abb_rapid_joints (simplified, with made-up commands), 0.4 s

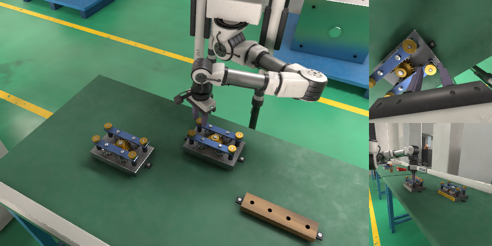R joints -65 91 76 142 78 98 136, 533 -30 93, 0 0 -100, -56 -83 0, 37. Torso joints 626. Base. Camera 1276 162 887, -65 -22 -73, -31 95 -1
MoveAbsJ [-64.7,90.7,76.2,141.7,78.5,98.0,136.4], v10, fine, tool0;
g_MoveTo 37.2;
Set_torso [625.9];
Set_base [0.0,0.0,0.0];

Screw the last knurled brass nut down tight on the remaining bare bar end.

MoveAbsJ [-65.1,98.9,67.3,138.1,66.9,98.1,138.0], v150, fine, tool0;
Set_torso [624.5];
